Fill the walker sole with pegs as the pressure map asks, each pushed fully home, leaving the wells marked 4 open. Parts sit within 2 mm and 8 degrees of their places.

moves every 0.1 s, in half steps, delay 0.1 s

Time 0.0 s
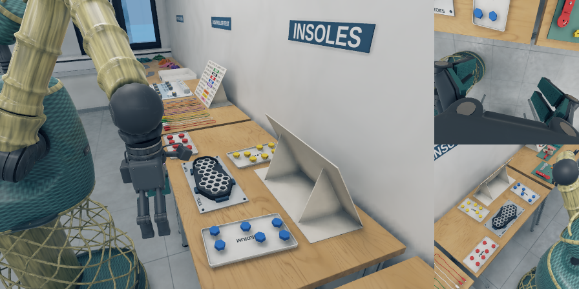C528 R469593354501600499515499401112e410477441

hold
R500496500
R500488500e500490500
R498478501e500476500
R498468501e502466499
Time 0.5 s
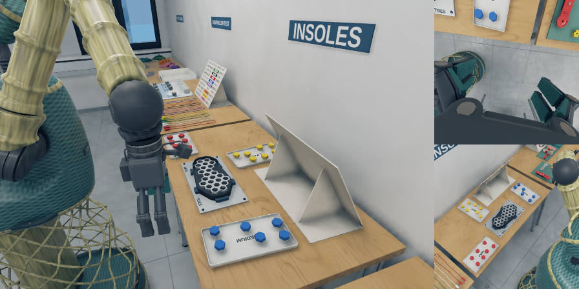C528 R469591354501600499515499401112e410476441

R498458501e500460500
R500450500e497456502
R500450500e496456501
R500452500e496458501
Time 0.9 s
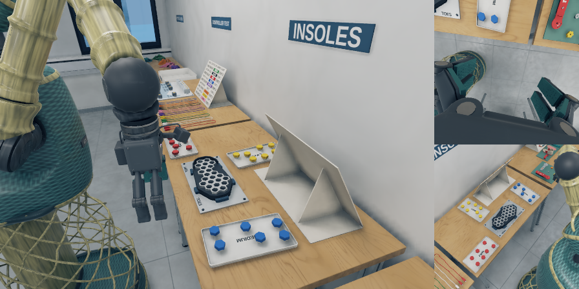C528 R469581354501600499515499401112e410467441

R500458500e500460500
R501462502e501460502
R501460502e500460500
R498460501e500460500
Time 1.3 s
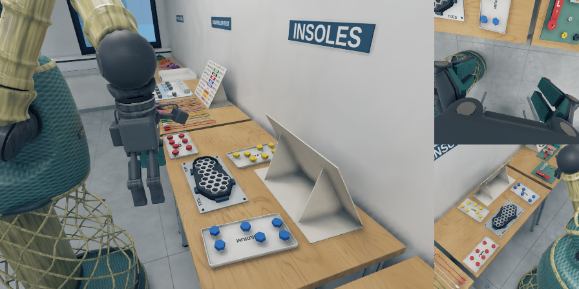C528 R469572354501600499515499401112e409458441

R498458501e500460500
R500460500e502460499
R500460500e500460500
R500460500e500460500
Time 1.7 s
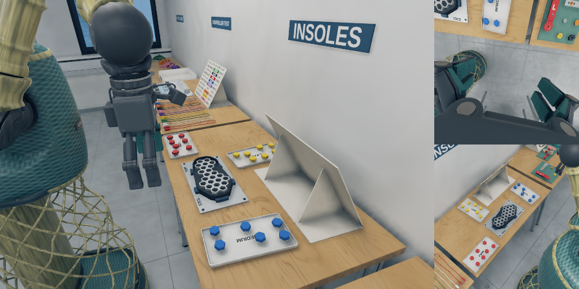C528 R469563354501600499515499401112e409449441

R498458501e500460500
R498460501e500458500
R500460500e500458500
R500460500e500460500
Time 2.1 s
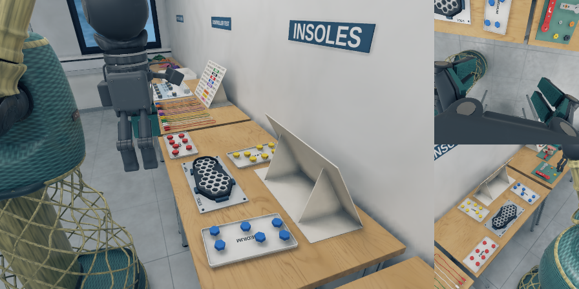C528 R469554354501600499515499401112e409440441

R500458500e500460500
R499458503e500460500
R499462503e502460499
R500470500e506462498
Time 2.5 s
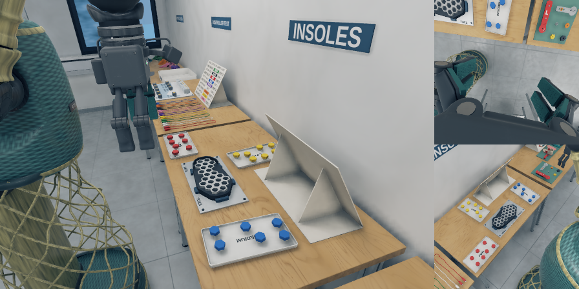C528 R469545354501600499515499401112e409431441

R500480500e506472498
Re502486499
hold
hold
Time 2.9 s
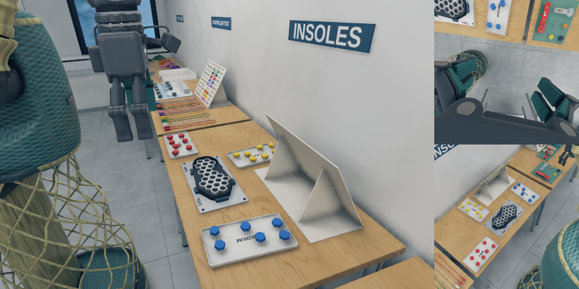C528 R469542354501600499515499401112e410425441

hold
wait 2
B505500508
B516500525
R506500506 B526501541
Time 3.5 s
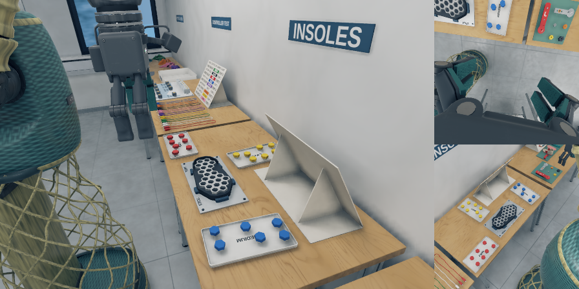C528 R471541355501600500516499401112e411425442

R514502510 B531501550
B531501550
B526501541
B516501525
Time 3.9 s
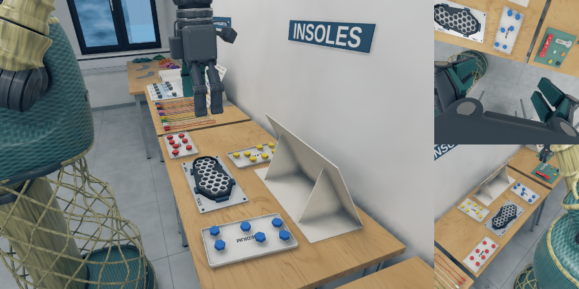C528 R498542381500600499530499404112e425425457

hold
R493498493
hold
hold
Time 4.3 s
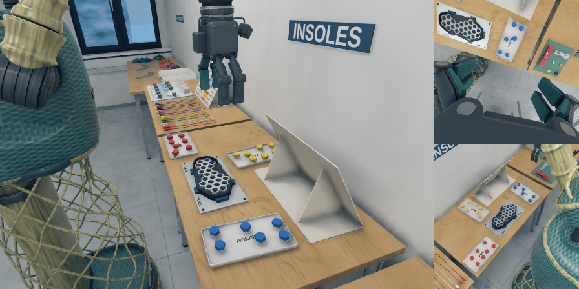C528 R504541388501600499534499406112e430425463

hold
hold
hold
hold
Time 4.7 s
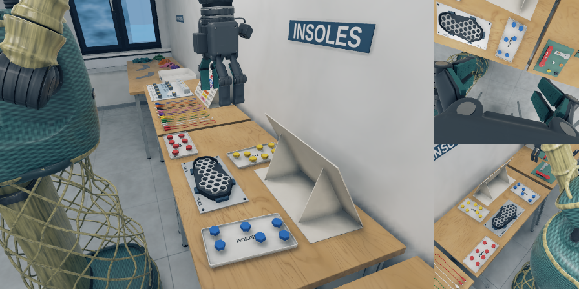C528 R505542389501600499534499406112e430425462

hold
hold
R501506512500500500460
R502516525500500500460
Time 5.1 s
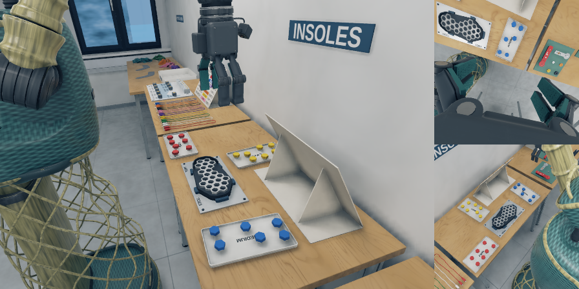C528 R504542388501600500534499406112e429425462

R505530547500502500460
R508542567500506500467e498510526
R511552582500508500500e496508522
R510556587500510500500e497504514
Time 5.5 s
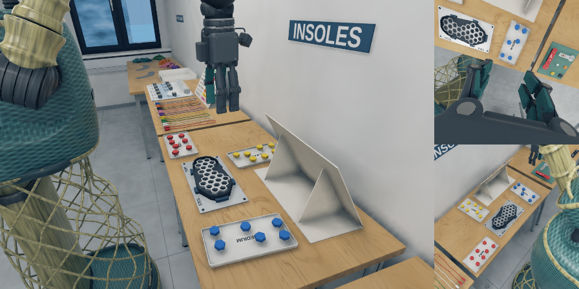C528 R506548398500600499532499405057e430427467

R509558590500510500500e500500507
R511558589502510499500e501498497
R511558589502512499500e504500492
R512556590502512499500e510506501
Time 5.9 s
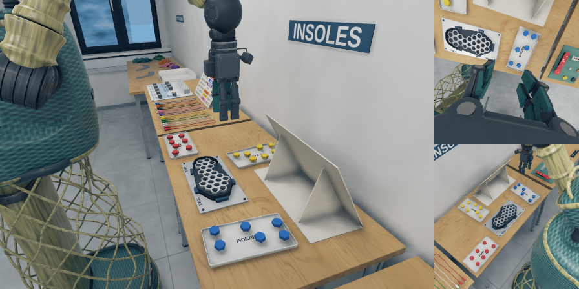C528 R508561417500600499524499403056e430428469

R512556590502510499500e518510505
R512558590500510500500e521512503
R512558590500512500500e525514498
R511558589502512499500e526520509
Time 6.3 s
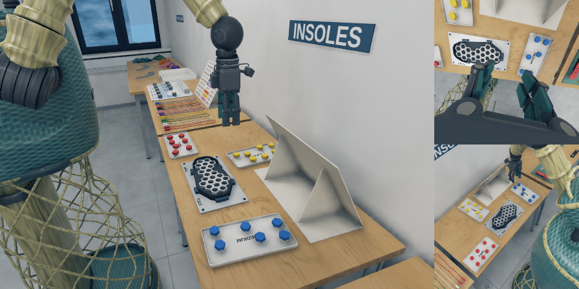C528 R511574437500600499516499401056e433431471

R511558589502510499500e528524510
R512558590502510499500e532524505
R512558590502512499500e534526508
R513558588502512499500e538530511
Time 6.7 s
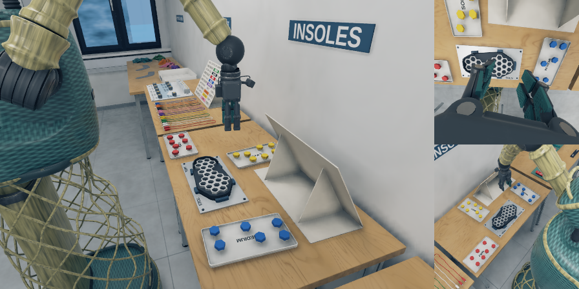C528 R513587457500600499508499400056e440436474

R513558588502510499500e538534511
R511558589502510499500e535540520
R511560589502512499500e532544527
R511558589502512499500e532546527
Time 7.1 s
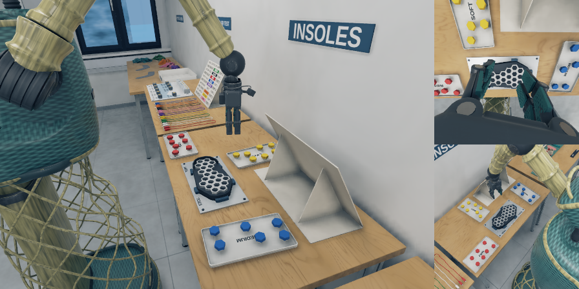C528 R516601477500600499499499400056e447445479

R513558588502510499500e536548522
R514560587502510499500e540550517
R512568583500510500500e541556518
R511574577500512500500e538564528
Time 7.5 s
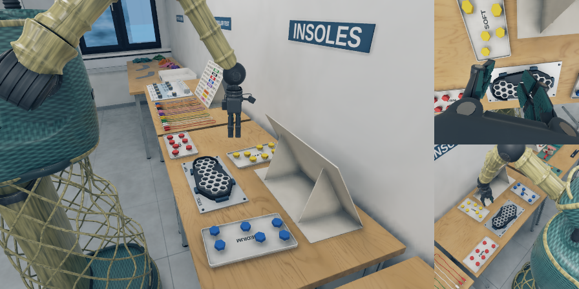C528 R518614496500600499490499400056e454455485

R510580565502512499500e538568525
R507582550502510499500e539568519
R504576531502508499500e533562517
R503564515501506497500e524550515
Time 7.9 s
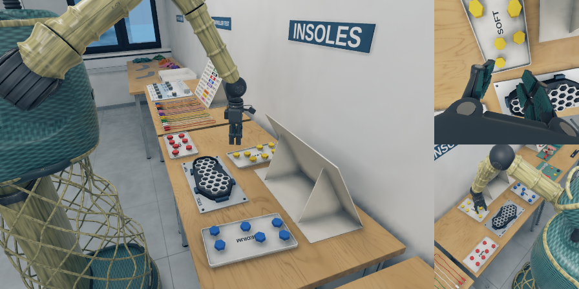C528 R520631511499600499482499402056e463471491

R501544504501504497500e515536512
R498526501e509520503
R499512498e506508498
hold
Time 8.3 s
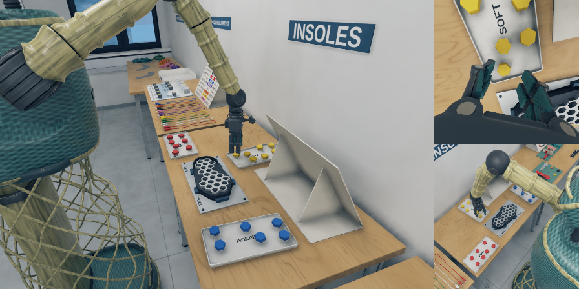C528 R521642513500600500479500402056e467479494

hold
hold
hold
R501506504500502500484
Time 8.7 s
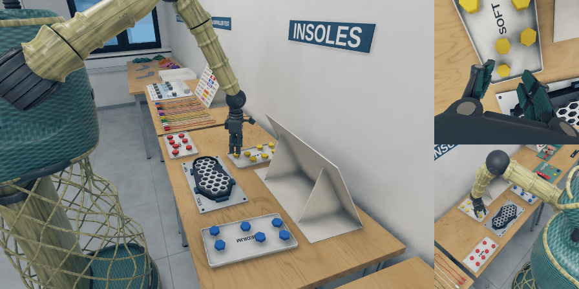C528 R521642513500600500479500402056e467479493

R503512508
R503516508
R502518506
R502514503
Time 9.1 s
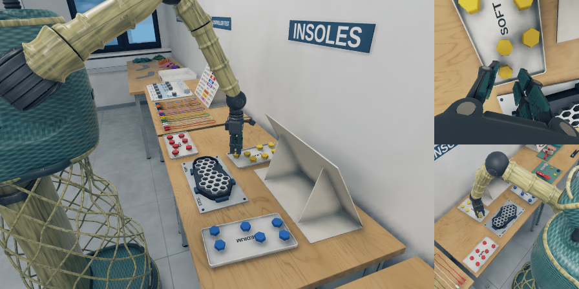C528 R521645514500600500478500402040e467482495

R501508502
R500506500
R499508498
R499508498
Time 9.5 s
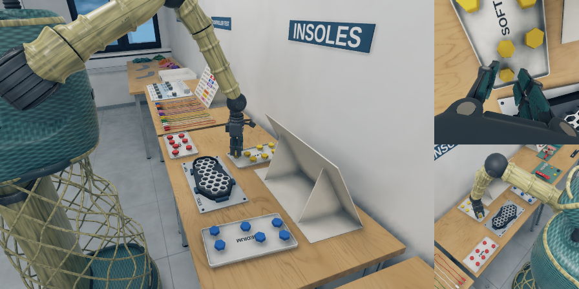C528 R521647515500600500478500402040e468484495

R500510500
hold
R500502500
R500500500500500500478
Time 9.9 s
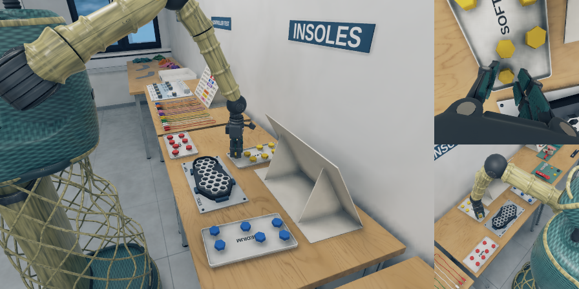C528 R521649515500600500478500402040e469485495

hold
hold
hold
hold
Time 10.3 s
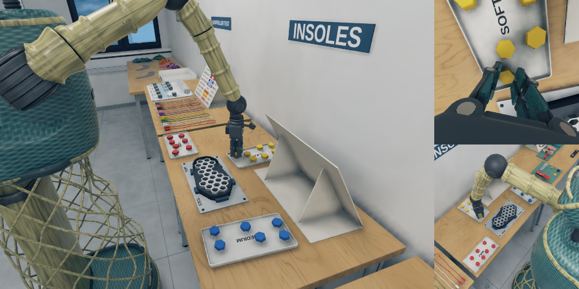C528 R521649515500600500478500402029e469485495

hold
R498494501
R498488501
R500476500500492500500
R497466499500482500500
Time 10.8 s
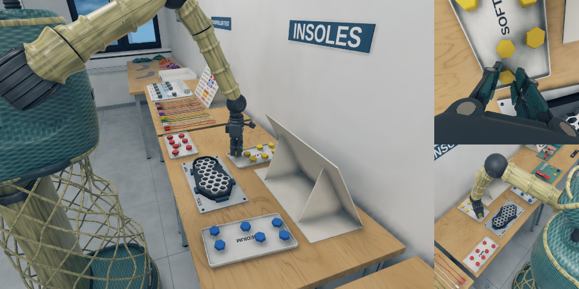C528 R521647515500600500479500402028e469484495

R491454497500472500500
R483446492501466502500
R467450483501464502500
R453462476498462501500
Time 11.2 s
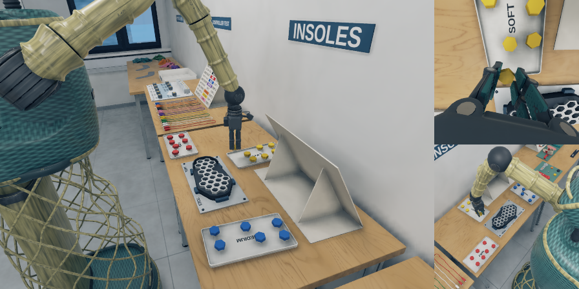C528 R519637513500600500501500400028e467475491

R445476472498462501500
R441486472501462502500
R437494470501462502500
R438498469498462501500
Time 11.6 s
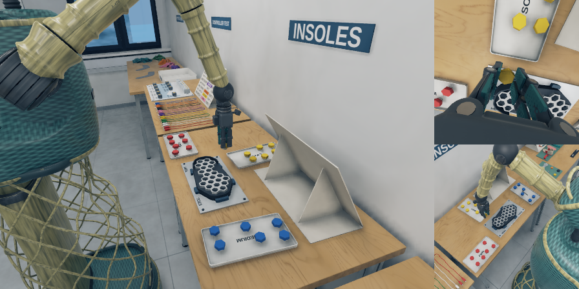C528 R506632507500600500530500405028e464466484

R441500470498462501500
R443500476501462502500
R451502477501462502500
R459504479500464500500
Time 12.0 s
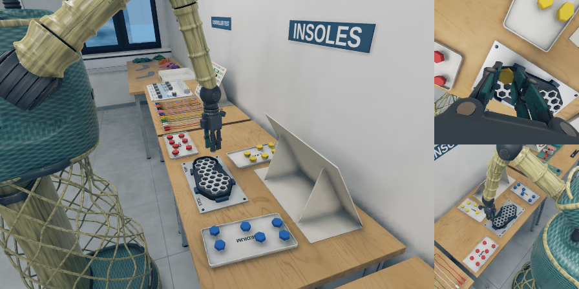C528 R493632501500600500557500418028e463461480

R468506485500470500500
R476508489498476501500
R487510494498486501500
R496510498500494500500
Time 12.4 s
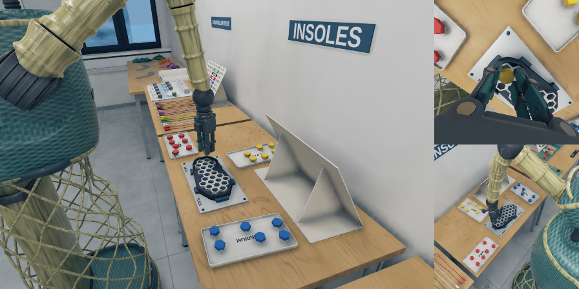C528 R487634498500600500573500432028e463460479

R500504500500498500500
R500500500
hold
hold
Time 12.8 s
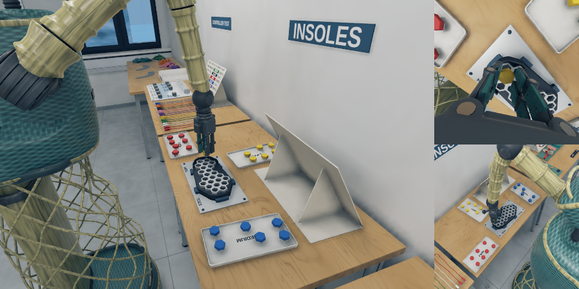C528 R487635498500600500574500433028e464461479

hold
R501506502500498500500
R499510503
R499516503
R501520502
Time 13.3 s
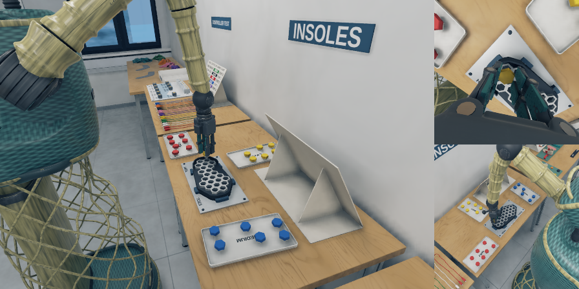C528 R487636498500600500575500433028e464462480

R500520500
R500516500
R500512500
R500508500
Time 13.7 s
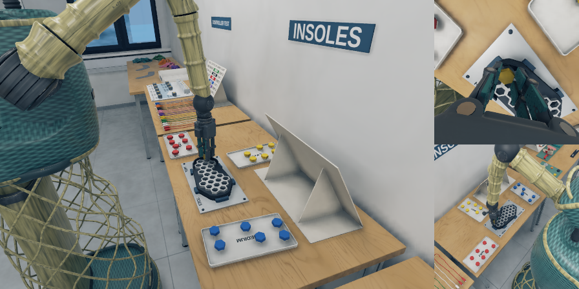C528 R487640498500600500575500433028e466466481

R500504500
R500502500500500500510
R500500500500500500508
hold
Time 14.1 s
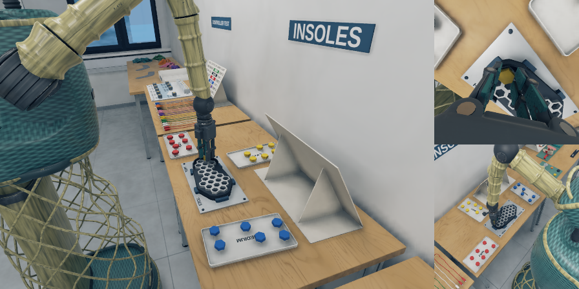C528 R487642498500600500575500433029e467467482

R498500501
hold
R500494500
R500488500500500500476
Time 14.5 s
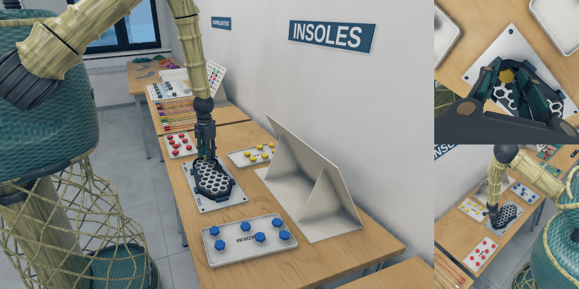C528 R487642498500600500575500433037e467467482

R500490500
hold
hold
hold
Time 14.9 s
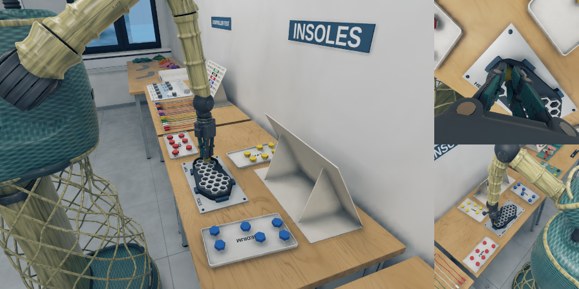C528 R487640498500600500575500433013e466466481

R500506500
R498512501
R498512501
R500510500
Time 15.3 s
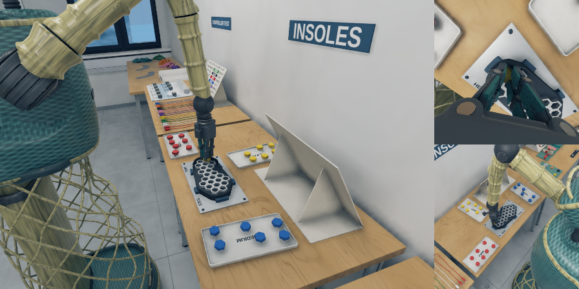C528 R487641498500600500575500433013e467467482

hold
hold
R500498500
R504486502500498500500
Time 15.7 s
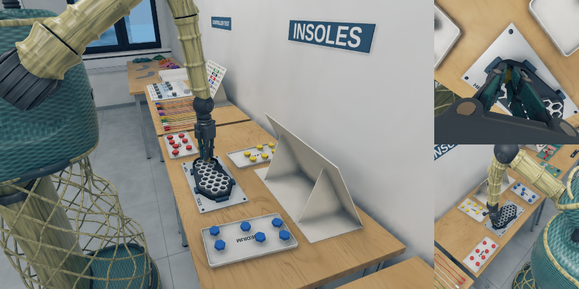C528 R487642498500600500575500433013e467467482

R521470513500488500500
R540462524500476500535
R563476533500468500500
R582494539500464500500
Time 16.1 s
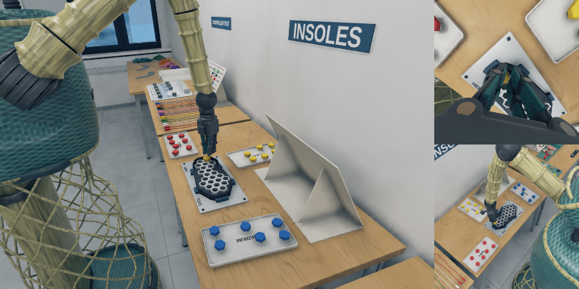C528 R492636501500600500581500441016e466464479

R592502537501462502500
R594502533500462500500
R594500529500462500500
R591502528502464499500
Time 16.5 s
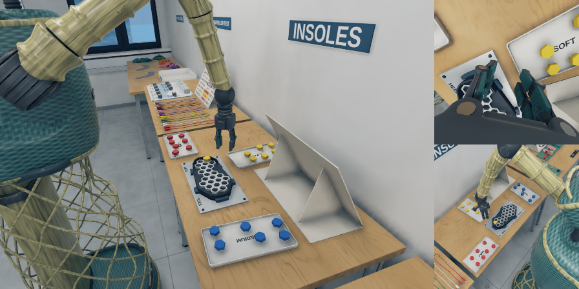C528 R511636509499600499594500466048e475470472

R588512523502464499500
R579524522502462499500
R556536516502462499500
R530540509502466499500
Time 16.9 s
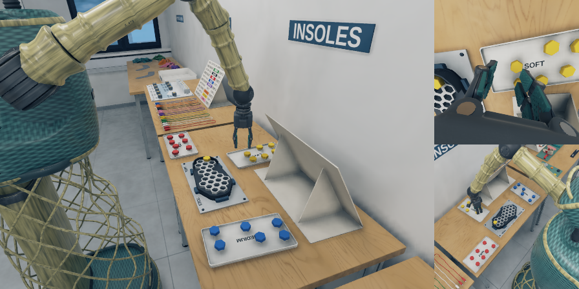C528 R530638515499600500600501494048e485482464

R511532505501476497500
R501520502501488497500
R498510501
R498502501500498500500
